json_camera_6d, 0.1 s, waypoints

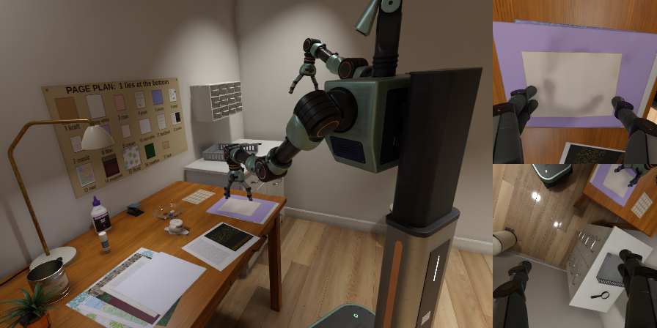R 318 -396 1437, -10 93 35, -99 -7 -8, 126, tips 0 -75 146, 12 74 147, -12 74 147. L -38 163 1302, 11 95 31, 89 5 -46, 112, tips 0 65 146, 12 -64 147, -12 -64 147. Base. Camera 640, -6 -94 -33
{"right": {"position": [0.318, -0.396, 1.437], "rotation": [0.045, 0.358, -0.933, -0.994, -0.075, -0.077], "gripper": 0.126, "thumb": [0.000, -0.075, 0.146], "index": [0.012, 0.074, 0.147], "middle": [-0.012, 0.074, 0.147]}, "left": {"position": [-0.038, 0.163, 1.302], "rotation": [0.451, -0.322, 0.832, 0.886, 0.048, -0.461], "gripper": 0.112, "thumb": [0.000, 0.065, 0.146], "index": [0.012, -0.064, 0.147], "middle": [-0.012, -0.064, 0.147]}, "base": [0.000, 0.000, 0.000]}

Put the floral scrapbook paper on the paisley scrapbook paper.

{"right": {"position": [0.318, -0.395, 1.436], "rotation": [0.046, 0.358, -0.933, -0.995, -0.071, -0.076], "gripper": 0.126, "thumb": [0.000, -0.075, 0.146], "index": [0.012, 0.074, 0.147], "middle": [-0.012, 0.074, 0.147]}, "left": {"position": [-0.049, 0.164, 1.276], "rotation": [0.451, -0.322, 0.833, 0.886, 0.047, -0.461], "gripper": 0.120, "thumb": [0.000, 0.070, 0.146], "index": [0.012, -0.067, 0.147], "middle": [-0.012, -0.067, 0.147]}, "base": [0.001, 0.000, 0.000]}
